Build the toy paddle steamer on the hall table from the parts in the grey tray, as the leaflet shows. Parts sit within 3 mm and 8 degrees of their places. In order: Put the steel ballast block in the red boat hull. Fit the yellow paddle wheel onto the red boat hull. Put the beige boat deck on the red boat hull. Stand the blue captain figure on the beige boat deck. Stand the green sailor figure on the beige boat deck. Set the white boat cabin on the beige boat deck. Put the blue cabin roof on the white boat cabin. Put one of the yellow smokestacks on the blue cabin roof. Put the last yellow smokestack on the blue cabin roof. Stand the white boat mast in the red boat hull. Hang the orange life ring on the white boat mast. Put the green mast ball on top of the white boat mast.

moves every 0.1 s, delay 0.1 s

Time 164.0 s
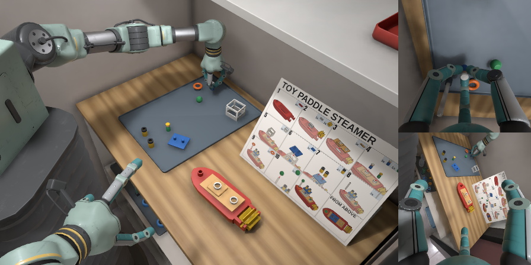C549 R463640330528553580595474484142t500418647i571541647m429541647e413647235 L514709503500600500470500405008t500512646i511494646m489494646e447642481

hold
L499497492500502500500
L499496483500504500500e497505499
L499495467500508500500e493508500
L499494454500511500500
L499492442500514500500
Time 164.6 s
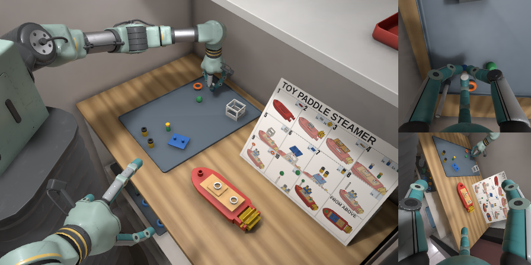C549 R463640330528553580595474484142t500418647i571541647m429541647e413647235 L514708496500600500464500407008t500512646i511494646m489494646e444644482

L499491437500515500500
L499491435499515500500
L499492435499516500500
L499492435499516500500
L499492435499516500500e513512484
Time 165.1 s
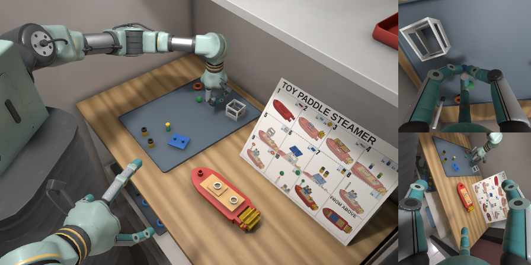C549 R463640330528553580595474484142t500418647i571541647m429541647e413647235 L514706469500600500444500417008t500512646i511494646m489494646e444646480

L499492435499516500500e516513481
L499492434499516500500e519513478
L500491435500516500500e522511476
L500491435500515500500e524510473
L500492435500515500500e525510470
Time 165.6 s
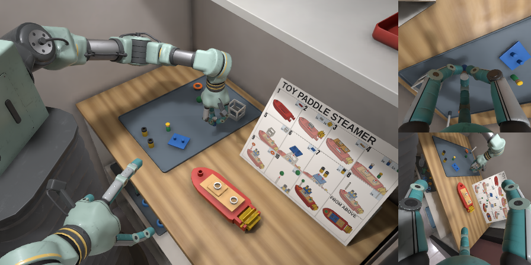C549 R463640330528553580595474484142t500418647i571541647m429541647e413647235 L514703443500600500427500431008t500512646i511494646m489494646e450650474

L500492435499516500500e526509468
L500492435499516500500e526508465
L499491435499516500500e527507462
L499491436500516500500e527506459
L499492435500516500500
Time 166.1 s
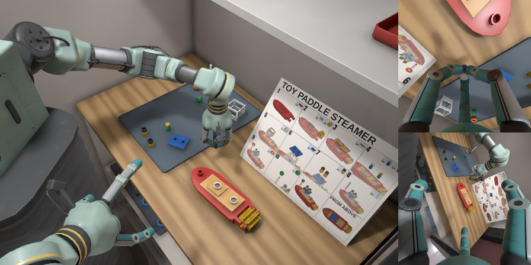C549 R463640330528553580595474484142t500418647i571541647m429541647e413647235 L514700412500600499412500452008t500512646i511494646m489494646e463654457

L500492436500516499500
L500493438499515499500
L499494446499513500500e518504457
L499498456499510500500
L499502472500507500500
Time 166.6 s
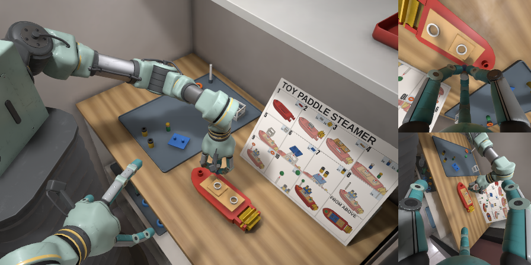C549 R463640329528553580595474484142t500418647i571541647m429541647e413647235 L514697386500600499404500473008t500512646i511494646m489494646e472655439

L499505486
L499506496
L499505500
hold
hold
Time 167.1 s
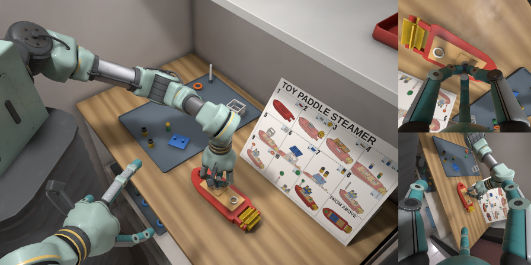C549 R463640330528553580595474484142t500418647i571541647m429541647e413647235 L514700381500600499403500478008t500512646i511494646m489494646e472657436

hold
Li495504497m505504497
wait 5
L499499502
hold
hold
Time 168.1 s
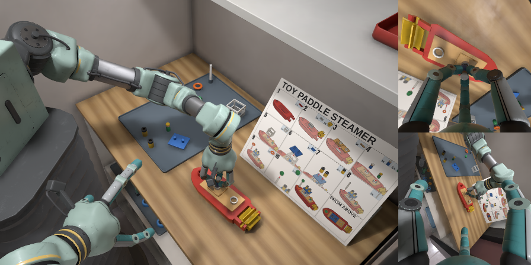C549 R463640329528553580595474484142t500418647i571541647m429541647e413647235 L514700381500600499403500477008t500512646i511494646m489494646e471658436

hold
L499500502
L499502503
L498505503
L498507502
L498507501
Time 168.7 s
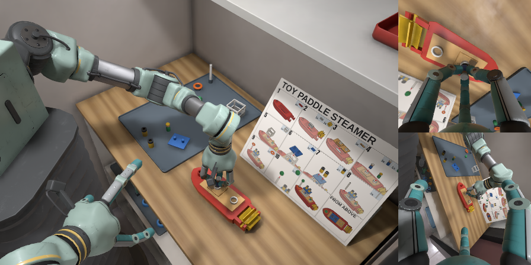C549 R463640330528553580595474484142t500418647i571541647m429541647e413647235 L514701382500600499403500477008t500512646i511494646m489494646e471658436

L499505500
L499503501
hold
hold
L499499501
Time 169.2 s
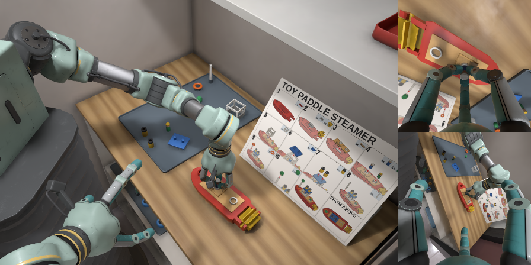C549 R463640329528553580595474484142t500418647i571541647m429541647e413647235 L513704382500600499403500477008t500512646i511494646m489494646e470660436

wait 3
Lt500497499i497501499m503502499
Lt500501500i499500500m501500500
Lt500502500i501499500m499499500
Lt500503500i503499500m497499500
Lt500504500i504498500m496498500
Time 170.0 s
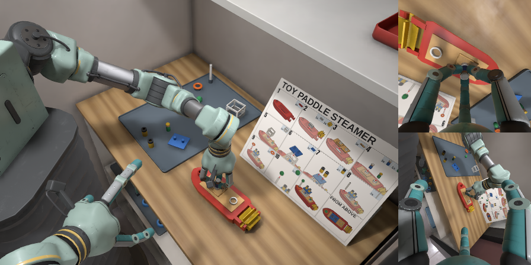C549 R463640329528553580595474484142t500418647i571541647m429541647e413647235 L514704382500600499403500477011t500514647i512494646m488494646e470660436

Lt500505500i505497500m496497500
Li503498500
hold
Lt500501500i500499500
Li500499500
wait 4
L499497500
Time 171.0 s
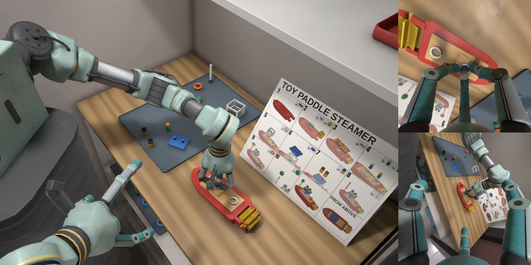C549 R463640330528553580595474484142t500418647i571541647m429541647e413647235 L514704382500600499403500477022t500519647i517490646m484491646e470660436

L499494500
L499486500
L498474501500501500500
L495469506500504500500e509482509
L490473515500508500500
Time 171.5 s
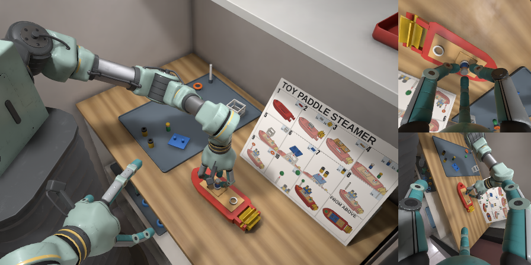C549 R463640329528553580595474484142t500418647i571541647m429541647e413647235 L513697382500600499402500479022t500519647i517490646m484491646e472655438

L483485525500513501500
L478495534500518500500
L474502540500522500500
L473505542500523500500e473509536
L473505542500523500500e471509534
